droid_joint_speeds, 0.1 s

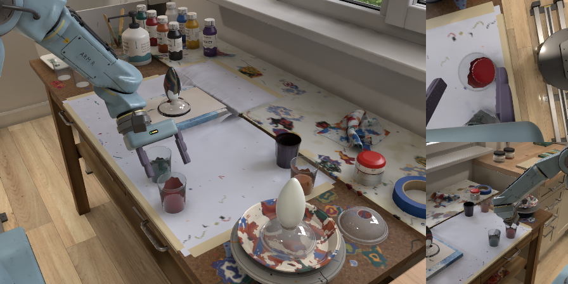R joints -2 18 19 123 -70 79 -61, 432 -1 102, 0 -64 -77, -100 0 0, 72. Torso joints 344. Base. Camera 166 -647 604, 45 71 -54, 84 -55 -2

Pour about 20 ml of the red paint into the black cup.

[0.00, 0.00, 0.00, 0.00, 0.00, 0.00, 0.00, 0.00, 0.000, 0.000, 0.000, 0.00]
